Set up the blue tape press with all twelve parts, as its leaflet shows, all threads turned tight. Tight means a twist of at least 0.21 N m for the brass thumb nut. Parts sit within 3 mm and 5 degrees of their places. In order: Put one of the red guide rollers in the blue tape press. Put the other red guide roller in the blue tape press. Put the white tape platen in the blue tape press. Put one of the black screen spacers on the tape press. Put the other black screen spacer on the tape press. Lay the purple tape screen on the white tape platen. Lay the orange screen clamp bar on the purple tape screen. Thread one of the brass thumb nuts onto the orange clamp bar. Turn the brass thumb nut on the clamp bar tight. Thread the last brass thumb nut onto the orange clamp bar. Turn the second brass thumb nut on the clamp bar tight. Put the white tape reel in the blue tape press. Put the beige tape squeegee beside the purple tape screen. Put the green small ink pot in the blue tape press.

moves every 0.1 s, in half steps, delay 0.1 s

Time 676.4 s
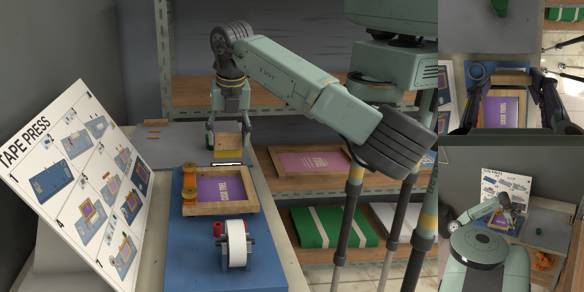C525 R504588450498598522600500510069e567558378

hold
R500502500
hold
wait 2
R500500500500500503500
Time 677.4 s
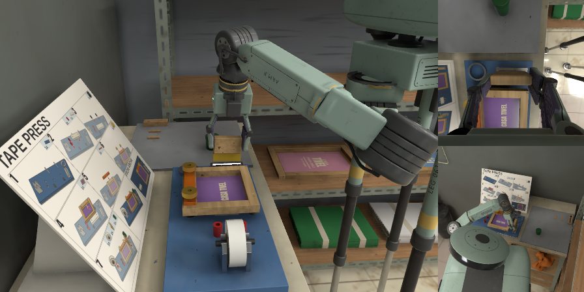C525 R504590450493597521599505510069e569560377

R503506500500500511500
R501508499498500507500
R500510500
R503510500
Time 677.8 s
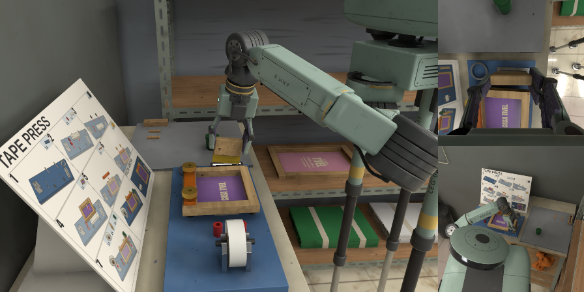C525 R505592450486597520599513510069e573562376

R506508500
R506506500500500497500
R503504500500500494500
R497504500502500490500
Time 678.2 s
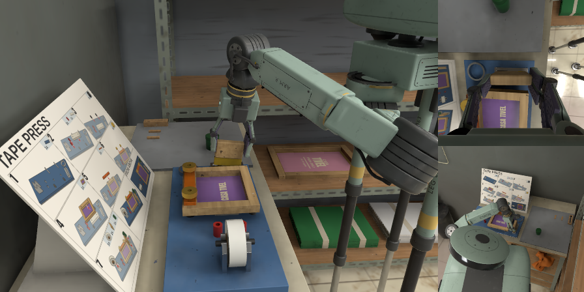C525 R506593450487597520599511510069e573563375

R494508500502500487500
R494512500500500486500
R494514500500500489500
R494514500502500493500
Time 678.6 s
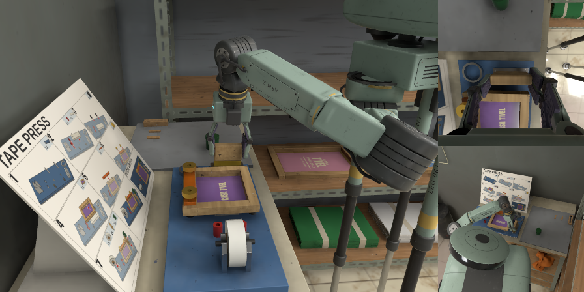C525 R505595450496598521599502510069e569562377

R496514498
R497508500
hold
hold
R500502500499500501511
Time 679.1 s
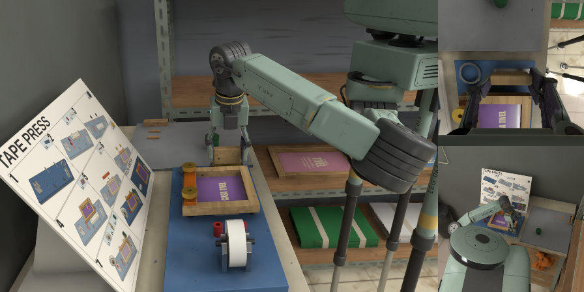C525 R504597450498598522600500510069e568563377

hold
hold
hold
hold
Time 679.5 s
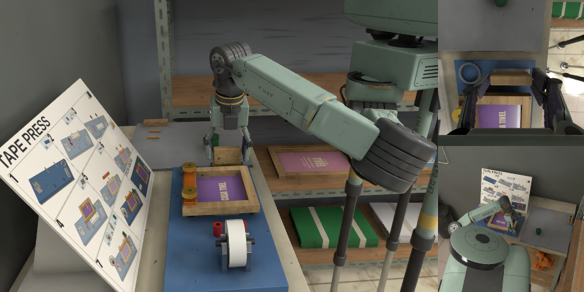C525 R504598450498598521600500510080e568563377

hold
R500494500
R500482500
R498462504500498500479
R497444511501494501500
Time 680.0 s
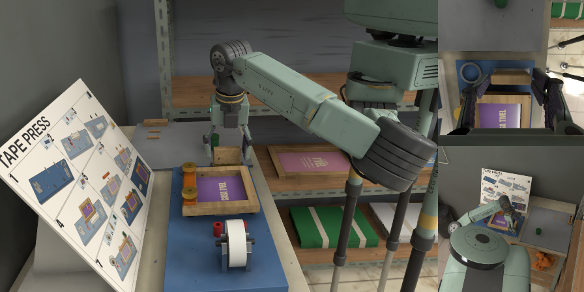C525 R504596450497598521600500510080e568562377

R494448525498486504500
R489468544497474506500
R485488556498466507500
R483496560501464507500
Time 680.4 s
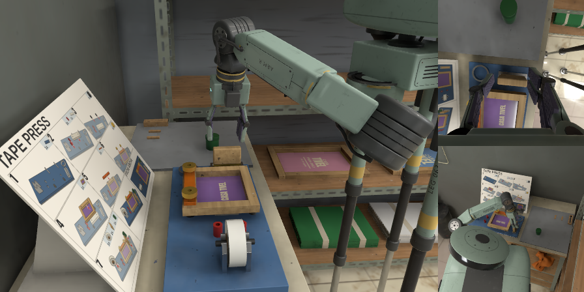C525 R502586456492598520598503521061e565553380

R482498562504464507500
R483498563507464507500e468480522
R485500562510464504500e459498520
R483502563511464503500e447512520
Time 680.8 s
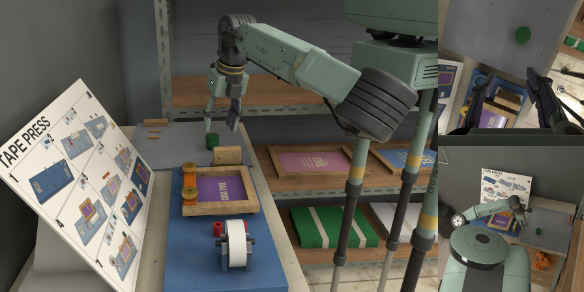C525 R499585469482597518588507547059e559545385

R483502563511464503500e447506526
R483504563513464505500e457496527
R483508560513466505500e454504527
R486512558511468503500e456504529
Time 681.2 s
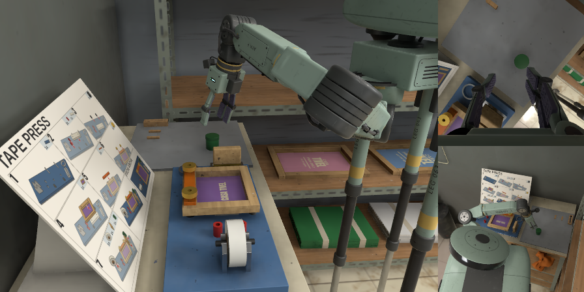C525 R495586483475595520571504570059e549545391

R488522548508474503500e468494525
R491532534507482504500
R497534517504490502500
R500528506501496501500
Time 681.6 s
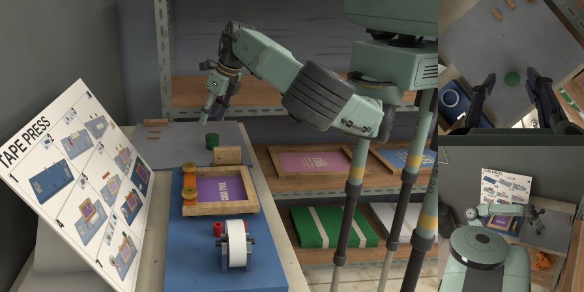C525 R492590494468593520556501583059e541545397

R500518500
R499508499
R500504500
R500502500
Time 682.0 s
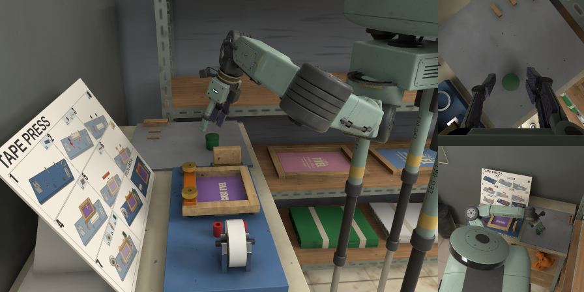C525 R492595495467592520554501584059e540546397

hold
hold
hold
R500510500
R500522500501500499500
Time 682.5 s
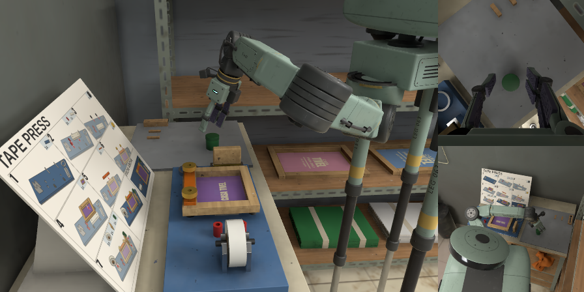C525 R492595495468592520554501584059e540546397

R500532500
R500538497
R501532499
R500520500
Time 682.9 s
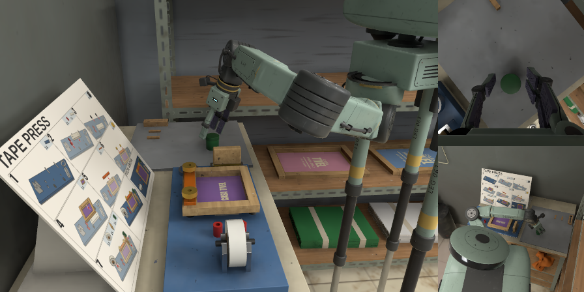C525 R492602494468592521554500584059e540549396

R500510500
R500504500
hold
R500500500500500500470
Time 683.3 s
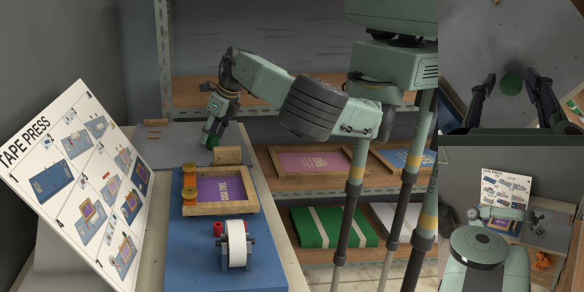C525 R492604494468592521554500584059e539550396

hold
hold
hold
hold
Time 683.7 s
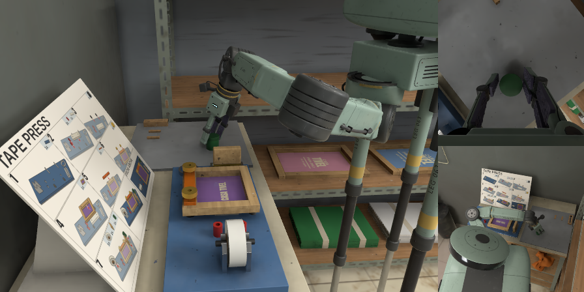C525 R492604494468592521554500584044e539550396

hold
hold
hold
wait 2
R500490500
